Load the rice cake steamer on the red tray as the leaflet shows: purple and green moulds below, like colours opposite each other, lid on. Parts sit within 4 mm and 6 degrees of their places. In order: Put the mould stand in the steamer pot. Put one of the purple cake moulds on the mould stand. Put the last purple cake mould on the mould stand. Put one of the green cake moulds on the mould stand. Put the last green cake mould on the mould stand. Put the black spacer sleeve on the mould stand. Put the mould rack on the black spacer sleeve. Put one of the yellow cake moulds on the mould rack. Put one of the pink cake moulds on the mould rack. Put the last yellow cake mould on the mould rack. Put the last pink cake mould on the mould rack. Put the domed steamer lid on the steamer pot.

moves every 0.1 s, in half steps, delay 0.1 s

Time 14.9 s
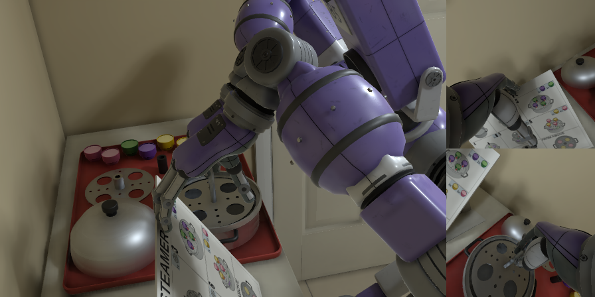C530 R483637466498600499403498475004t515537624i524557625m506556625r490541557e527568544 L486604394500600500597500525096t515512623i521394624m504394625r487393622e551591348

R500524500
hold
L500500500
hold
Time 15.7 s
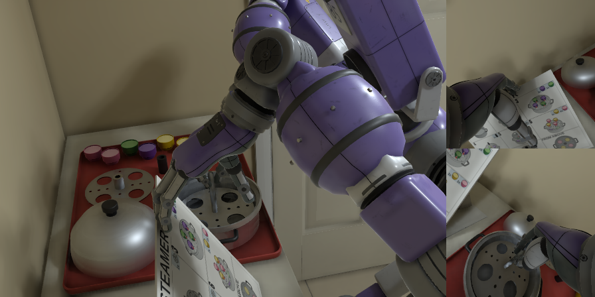C530 R483643466498600498403498475004t515537624i524557625m506556625r490542557e525569543 L486604394500600500597500525096t515512623i521394624m504394625r487393622e551591348

Rt500499500i500501500m500501500
R500502500i500501500m500502500
Rt500498500i500502500m500502500
Rt500498500i500503500m500503500
R500496500t500495500i500506500m500506500r500499501
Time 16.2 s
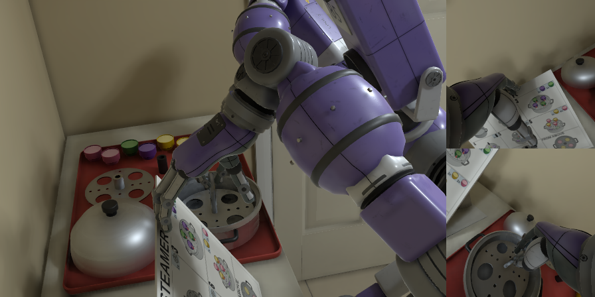C530 R483643466498600498403498475008t515535625i524558626m506557625r490542557e525569543 L486604394500600500597500525096t515512623i521394624m504394625r487393622e551591348

R502478500t500490500i500510500m500511500r500498505
R502454502t500485500i500514500m500515500r500498506
R500430510t500483500i500516500m500517500r500499506
R499424526500498500500
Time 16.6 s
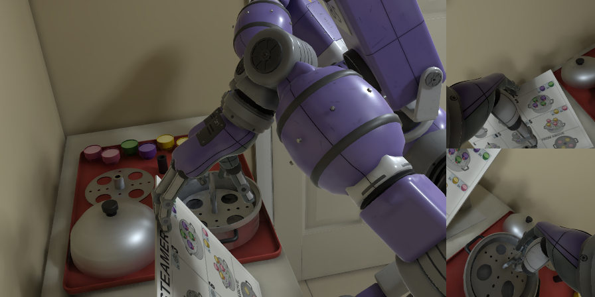C530 R483639467498600498403497475029t515525625i524569626m506569625r490540562e527568544 L486604394500600500597500525096t515512623i521394624m504394625r487393622e551592348

R502452559500494498500r500500502
R502490590502490498500e530578593
R504516604502490498500r500500501e529610601
R504526606502490500500
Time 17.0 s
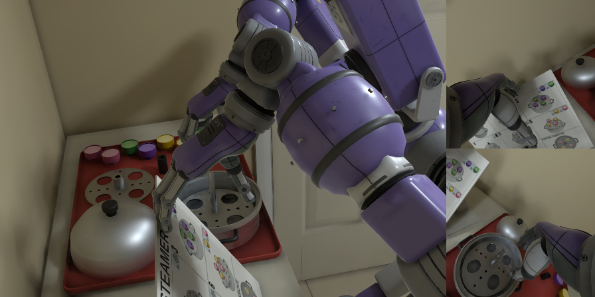C530 R484629478498600499404498471052t515514625i524580626m506580625r490540565e534576557 L486604394500600500597500525096t515512623i521394624m504394625r487393622e551592348

R504532604502492500500
R504534602502492498500
R505536600502490498500
R503538600502490498500e507698505
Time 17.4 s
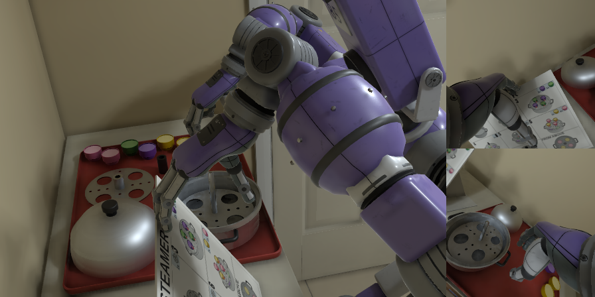C530 R485634500498600498406498465052t515513625i524580626m506581625r490540566e540608574 L486604394500600500597500525096t515512623i521394624m504394625r487393622e551592348

R502540602502490498500e515674484
R504542602504492499500
R506544605504492499500e538600478
R505542600504492499500e554558491
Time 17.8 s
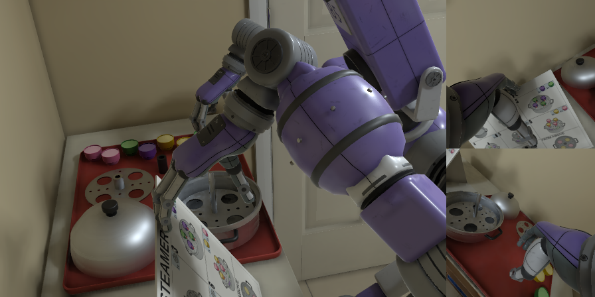C530 R486642520499600498410498457052t515513625i524580626m506581625r490540566e543646572 L486604394500600500597500525096t515512623i521394624m504394625r487393622e551592348

R505540598505492497500e561532501
R504536592504492499500e556512506
R501530575502494498500e542508503
R500524555502496498500
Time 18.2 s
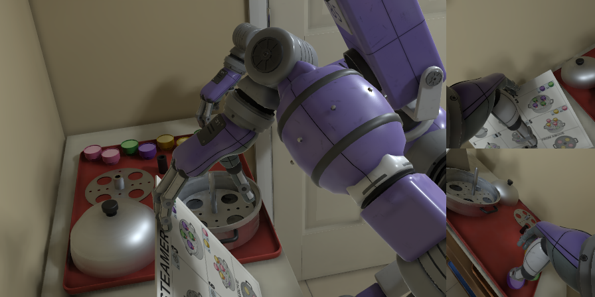C530 R487651540500600499412499452052t515513625i524580626m506581625r490540566e555655571 L486604394500600500597500525096t515512623i521394624m504394625r487393622e551591348

R501510529
R500504510
R500500502
hold
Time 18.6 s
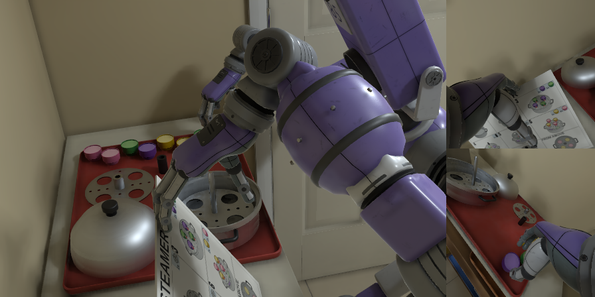C530 R487654548500600500413500450052t515513625i524580626m506581625r490540566e558657571 L486604394500600500597500525096t515512623i521394624m504394625r487393622e551591348

R500502500
R498518500
R496534497
R496540497
R498534500
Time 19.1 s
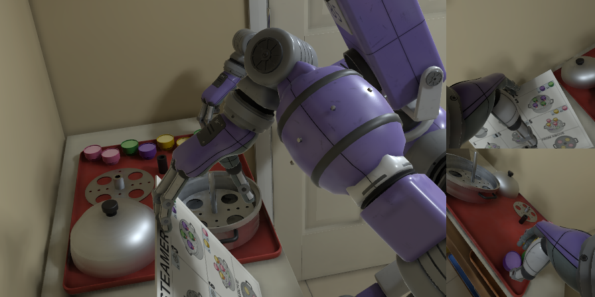C530 R487657548500600500413500450052t515513625i524580626m506581625r490540566e559658570 L486604394500600500597500525096t515512623i521394624m504394625r487393622e551591348

R500526500
R502518500
hold
hold
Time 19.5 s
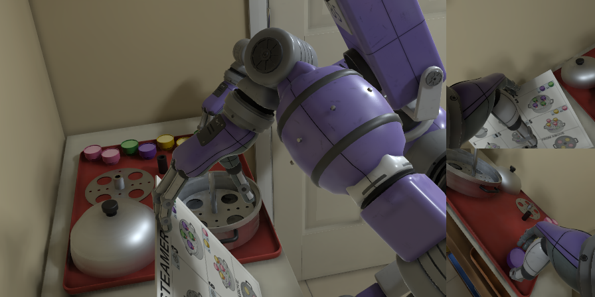C530 R487663548500600500413500450052t515513625i524580626m506581625r490540566e562662569 L486604394500600500597500525096t515512623i521394624m504394625r487393622e551591348

hold
Rt500505500i500495500m500495500
hold
Rt500505500i500495500m500495500
Rt500505500i500494500m500495500
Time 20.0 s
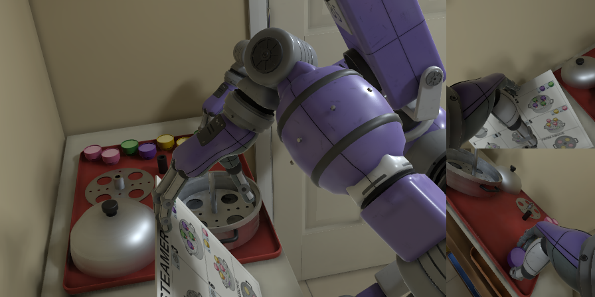C530 R487663548500600500413500450045t515517625i524577626m506577625r490540566e562662568 L486604394500600500597500525096t515512623i521394624m504394625r487393622e551591348

Ri500494500m500495500
Rt500501500i499499500m500499500
Rt501507499i499498499m500498499r500500499
Rt501512498i499496499m500496498r500500497
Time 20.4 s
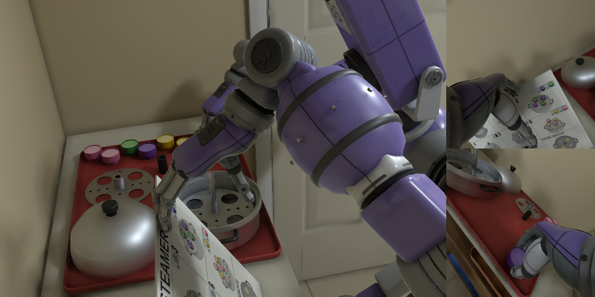C530 R487663548500600500413500450041t515517625i524573626m506574626r490540566e562662568 L486604394500600500597500525096t515512623i521394624m504394625r487393622e551591348

Rt501513497i499494498m500495498
Ri499494499r500500497
R499490496500498502500t500512498i499493499m500493499r500500497
R497468485500496502500
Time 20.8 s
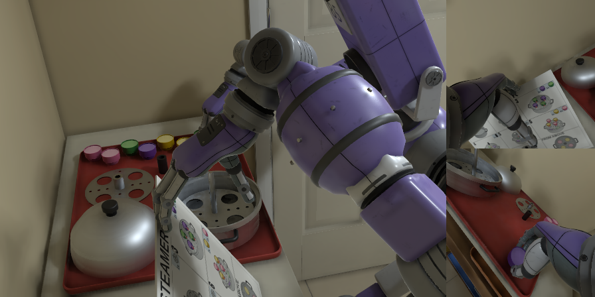C530 R487663548500600500413500450039t515519624i524573625m506574625r490540563e562662568 L486604394500600500597500525096t515512623i521394624m504394625r487393622e551591348

R492450464500490500500r500500497
R487446433500484500500
R481452409500480500500t501513498i500494499r500501497
R480456397500478500500
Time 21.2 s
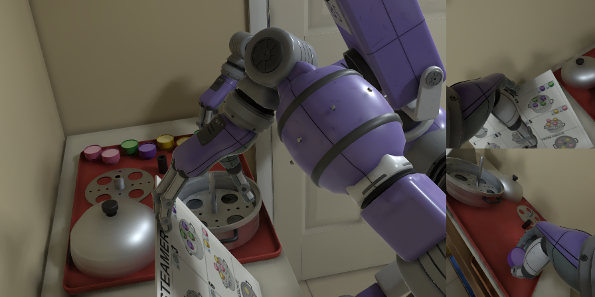C530 R485655540500600500417500444039t515519624i523573625m506573626r490540559e556655571 L486604394500600500597500525096t515512623i521394624m504394625r487393622e551591348

R478464395500478500500
R479466389500478500500r500501499
R479472389498478500500
R479476389498478502500
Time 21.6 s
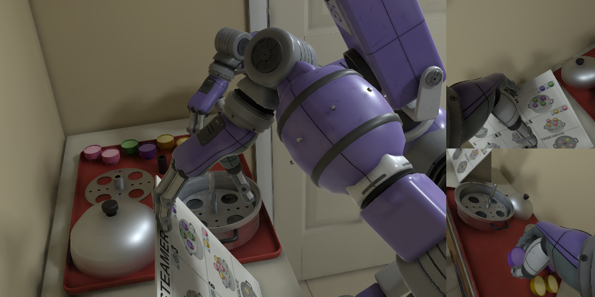C530 R480647518500600502427501432039t515519624i524573625m507573626r490541557e545637576 L486604394500600500597500525096t515512623i521394624m504394625r487393622e551591348

R479480391498480502500r500501499e457346480
R477482388496480501500e452348459
R477488388496478501500e445370442
R478492393498480502500e441398431
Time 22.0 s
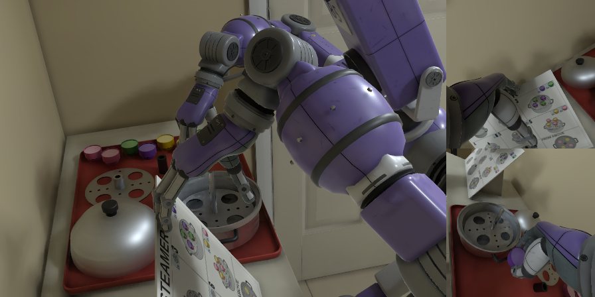C530 R476642495500600501438501422039t515519624i524573625m507573626r490543556e535604572 L486604394500600500597500525096t515512623i521394624m504394625r487393622e551591348

R480502405498482502500e443430433
R486514430496486501500
R491514460496490501500
R497510481
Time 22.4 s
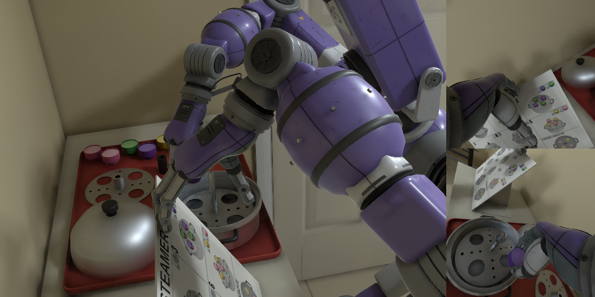C530 R472643476500600501448501414039t515519624i524573625m507573626r490543556e524588559 L486604394500600500597500525096t515512623i521394624m504394625r487393622e551591348

R499502496
hold
hold
hold
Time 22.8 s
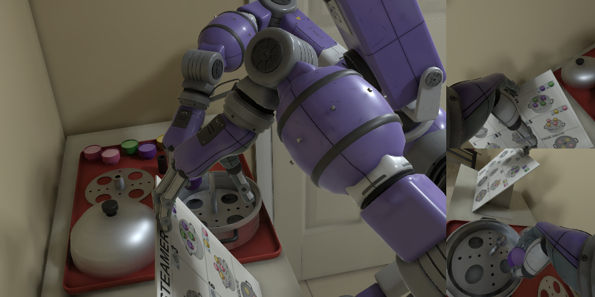C530 R472644474500600500450500413039t515519624i524573625m507573626r490543556e523587557 L486604394500600500597500525096t515512623i521394624m504394625r487393622e551591348

R500518500
R500536500
R500546500t502513498m499494498
R500544500
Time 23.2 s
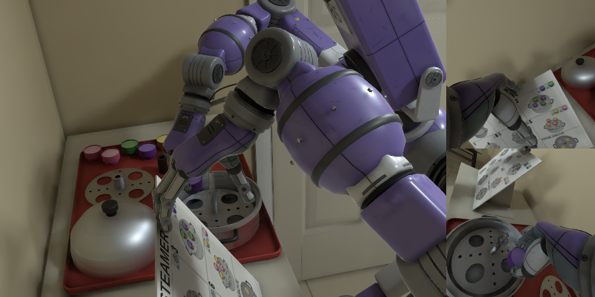C530 R472647474500600500450500413039t515519624i524573625m507573626r490543556e522588557 L486604394500600500597500525096t515512623i521394624m504394625r487393622e551592348

R500540500
R500532500
R500524500
R500516500
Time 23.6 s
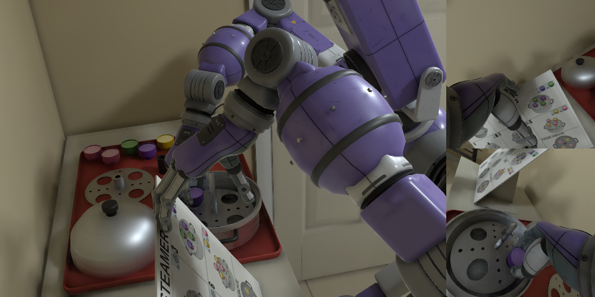C530 R472656474500600500450500413039t515519624i524573625m506573625r490543556e520590557 L486604394500600500597500525096t515512623i521394624m504394625r487393622e551592348

R500508500
hold
hold
R500502500t501510499i499496500m500496499
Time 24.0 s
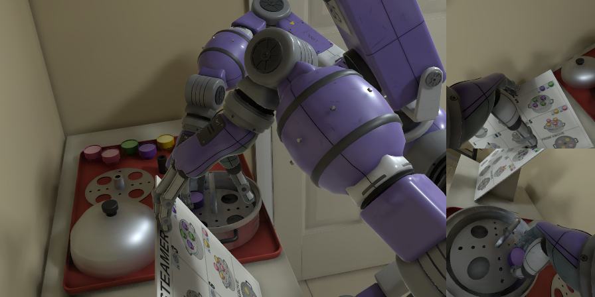C530 R472658474500600500450500413039t515519624i524573625m506573625r490543556e520590557 L486604394500600500597500525096t515512623i521394624m504394625r487393622e551592348

R500504500t500503500i500499500m500499500
Rt500499500i500501500m500501500
Rt500499500m500501500
Rt500498500i500502500m500502500
R500498500t500498500i500502500m500502500
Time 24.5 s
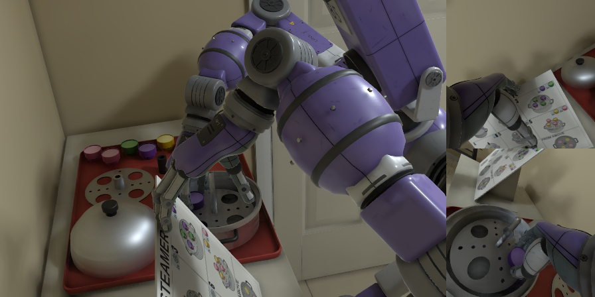C530 R472658474500600500450500413043t515517625i524574626m506575626r490543556e520590557 L486604394500600500597500525096t515512623i521394624m504394625r487393622e551592348

R500478502500498500500t500496500i500503500m500503500
R497454508500496500500t500498500i500503500m500503500r500499503
R488438522500494500500r500499505
R476430543500490500500r500499505
